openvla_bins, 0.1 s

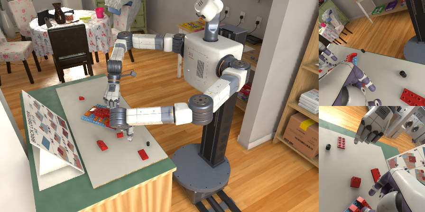R -226 16 1286, 1 81 59, -11 58 -80, 13, tips 15 27 124, 15 67 126, 6 44 74, -10 41 66, -22 39 60. L -134 144 1144, 1 81 59, -8 58 -81, 7, tips 15 -30 125, 15 -63 125, 6 -43 74, -10 -40 66, -21 -39 60. Base. Camera 888, -1 -81 -58

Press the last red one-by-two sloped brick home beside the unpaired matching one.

123 127 133 129 125 128 42 128 127 128 128 129 128 128 128 128 128 128 128 128 128 128 130 130 131 128 120 122 38 128 132 128 128 124 128 128 128 128 128 128 128 128 128 128 128 128 128
